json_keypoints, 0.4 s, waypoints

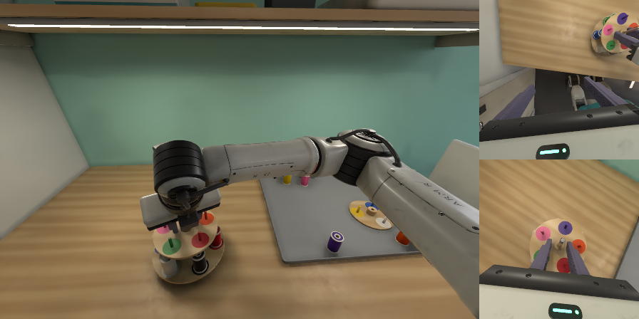R 486 -9 116, 47 6 -88, 13 -99 0, 39. L 370 269 297, 0 0 -100, 0 -100 0, 128. Base. Head -20 30. Camera 155 -31 471, 81 -29 -50, -34 -94 0
{"right": {"points": [430.0, -16.1, 221.5, 482.2, 20.2, 115.6, 489.8, -37.9, 115.6]}, "left": {"points": [370.0, 269.5, 416.8, 370.1, 195.4, 296.8, 369.9, 343.4, 296.7]}, "base": [0.0, 0.0, 0.000], "head": [-0.346, 0.523]}

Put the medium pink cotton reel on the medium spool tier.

{"right": {"points": [423.1, -18.0, 234.6, 475.2, 18.3, 128.6, 482.9, -39.7, 128.7]}, "left": {"points": [369.9, 269.5, 416.8, 370.0, 195.4, 296.9, 369.8, 343.4, 296.8]}, "head": [-0.344, 0.524]}
